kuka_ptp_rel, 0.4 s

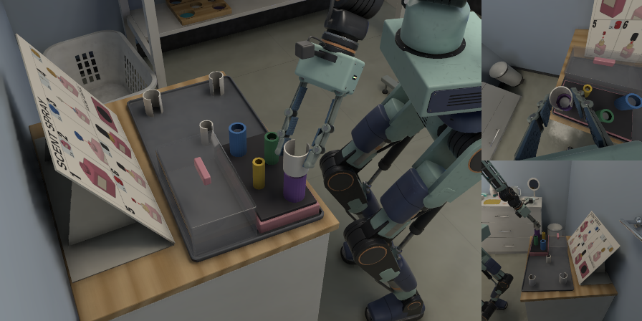R joints -58 9 -23 141 -59 -11 -128, 387 294 153, 42 43 -80, 72 -69 0, 46. Torso joints 332. Camera 560 975 803, -7 -72 -69, -99 13 -3

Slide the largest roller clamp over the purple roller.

PTP_REL {A1 -0.12, A2 1.56, A3 -0.65, A4 -0.01, A5 1.65, A6 -1.58, A7 -1.46}
GRIP(43.1)
